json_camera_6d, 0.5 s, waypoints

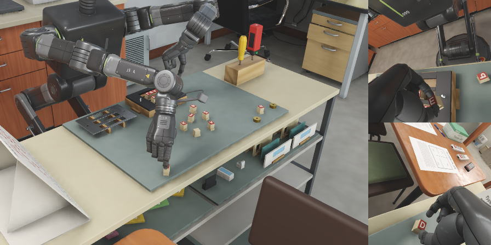R -50 110 1227, -4 85 52, -12 51 -85, 15, tips 15 26 124, 15 68 126, 6 44 74, -10 41 66, -22 40 60. L -34 -181 1601, 6 87 50, 97 6 -22, 6, tips 15 -32 124, 16 -60 125, 7 -45 63, -10 -43 56, -22 -42 51. Base. Camera 793, 4 -85 -52
{"right": {"position": [-0.050, 0.110, 1.227], "rotation": [0.992, 0.098, -0.078, -0.118, 0.513, -0.850], "gripper": 0.015, "thumb": [0.015, 0.026, 0.124], "index": [0.015, 0.068, 0.126], "middle": [0.006, 0.044, 0.074], "ring": [-0.010, 0.041, 0.066], "little": [-0.022, 0.040, 0.060]}, "left": {"position": [-0.034, -0.181, 1.601], "rotation": [0.222, -0.497, 0.839, 0.973, 0.057, -0.223], "gripper": 0.006, "thumb": [0.015, -0.032, 0.124], "index": [0.016, -0.060, 0.125], "middle": [0.007, -0.045, 0.063], "ring": [-0.010, -0.043, 0.056], "little": [-0.022, -0.042, 0.051]}, "base": [0.000, 0.000, 0.000]}

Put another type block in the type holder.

{"right": {"position": [-0.050, 0.109, 1.226], "rotation": [0.993, 0.092, -0.072, -0.109, 0.514, -0.851], "gripper": 0.014, "thumb": [0.015, 0.026, 0.124], "index": [0.015, 0.067, 0.125], "middle": [0.006, 0.043, 0.074], "ring": [-0.010, 0.041, 0.065], "little": [-0.021, 0.040, 0.060]}, "left": {"position": [-0.084, -0.164, 1.587], "rotation": [0.706, -0.345, 0.619, 0.706, 0.278, -0.651], "gripper": 0.000, "thumb": [0.016, -0.046, 0.119], "index": [0.018, -0.046, 0.120], "middle": [0.007, -0.045, 0.063], "ring": [-0.010, -0.044, 0.056], "little": [-0.022, -0.042, 0.051]}, "base": [0.000, 0.000, 0.000]}
